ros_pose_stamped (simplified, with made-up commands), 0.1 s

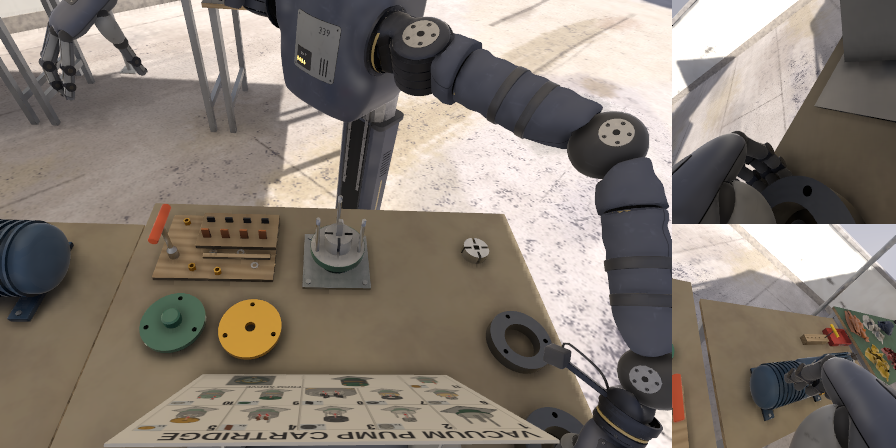R 510 -85 1177, 0 0 -100, 100 0 0, 96, tips 15 -12 123, 21 106 124, 4 106 125, -13 107 122, -28 104 102. L 367 767 856, -1 0 -100, -97 -23 0, 39, tips 15 -20 124, 21 -73 125, 4 -74 125, -13 -75 122, -27 -76 109. Base. Camera 670 564 1490, -51 -43 -75, -70 72 6
right_pose: {position: {x: 0.5097, y: -0.0849, z: 1.1775}, orientation: {x: 0.707, y: 0.707, z: 0.000, w: 0.000}}
right_gripper: {position: 0.0960}
right_thumb: {thumb_x: 0.0149, thumb_y: -0.0120, thumb_z: 0.1231}
right_index: {index_x: 0.0211, index_y: 0.1056, index_z: 0.1242}
right_middle: {middle_x: 0.0040, middle_y: 0.1063, middle_z: 0.1253}
right_ring: {ring_x: -0.0125, ring_y: 0.1067, ring_z: 0.1216}
right_little: {little_x: -0.0281, little_y: 0.1044, little_z: 0.1022}
left_pose: {position: {x: 0.3671, y: 0.7672, z: 0.8557}, orientation: {x: 0.786, y: -0.619, z: -0.002, w: 0.002}}
left_gripper: {position: 0.0389}
left_thumb: {thumb_x: 0.0149, thumb_y: -0.0196, thumb_z: 0.1238}
left_index: {index_x: 0.0206, index_y: -0.0733, index_z: 0.1251}
left_middle: {middle_x: 0.0042, middle_y: -0.0736, middle_z: 0.1250}
left_ring: {ring_x: -0.0125, ring_y: -0.0747, ring_z: 0.1216}
left_little: {little_x: -0.0274, little_y: -0.0765, little_z: 0.1091}
base: {forward: 0.0000, left: 0.0000, turn_left: 0.000}

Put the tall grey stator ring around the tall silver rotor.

right_pose: {position: {x: 0.5097, y: -0.0850, z: 1.1775}, orientation: {x: 0.707, y: 0.707, z: 0.000, w: 0.000}}
left_pose: {position: {x: 0.3672, y: 0.7672, z: 0.8559}, orientation: {x: 0.786, y: -0.619, z: -0.002, w: 0.001}}
left_gripper: {position: 0.0316}
left_thumb: {thumb_x: 0.0149, thumb_y: -0.0236, thumb_z: 0.1238}
left_index: {index_x: 0.0206, index_y: -0.0693, index_z: 0.1251}
left_middle: {middle_x: 0.0043, middle_y: -0.0696, middle_z: 0.1250}
left_ring: {ring_x: -0.0126, ring_y: -0.0697, ring_z: 0.1216}
left_little: {little_x: -0.0273, little_y: -0.0715, little_z: 0.1091}
